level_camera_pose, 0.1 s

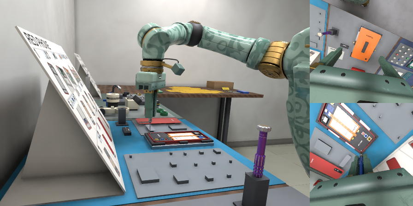R -7 143 626, 0 100 0, -38 0 -93, 13. L 231 -13 150, 0 100 0, 40 0 -91, 110. Base. Camera 221, 1 18 98, 100 -5 0
R498536406500600500462500407013 L558497288500600500540500409110 B500500500

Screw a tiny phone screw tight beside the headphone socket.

R498536406500600500427500431007 L558497287
